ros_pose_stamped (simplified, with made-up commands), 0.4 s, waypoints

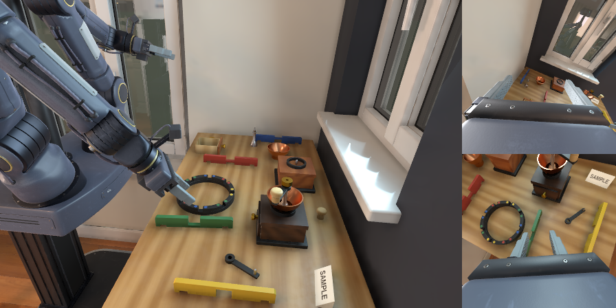R 432 -175 146, 51 33 -80, 47 -88 -6, 43. L 250 342 377, 96 15 -24, 21 -95 24, 110. Base. Camera 584 -686 529, -8 88 -47, 99 11 3
right_pose: {position: {x: 0.4323, y: -0.1746, z: 0.1462}, orientation: {x: -0.922, y: -0.223, z: -0.300, w: 0.105}}
right_gripper: {position: 0.0430}
left_pose: {position: {x: 0.2505, y: 0.3417, z: 0.3767}, orientation: {x: 0.772, y: 0.158, z: 0.615, w: 0.031}}
left_gripper: {position: 0.1100}
base: {forward: 0.0000, left: 0.0000, turn_left: 0.000}

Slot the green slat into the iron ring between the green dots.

right_pose: {position: {x: 0.4707, y: -0.1232, z: 0.0944}, orientation: {x: -0.935, y: -0.049, z: -0.351, w: 0.017}}
left_pose: {position: {x: 0.2512, y: 0.3416, z: 0.3766}, orientation: {x: 0.772, y: 0.158, z: 0.615, w: 0.031}}
base: {forward: -0.0001, left: 0.0000, turn_left: 0.000}
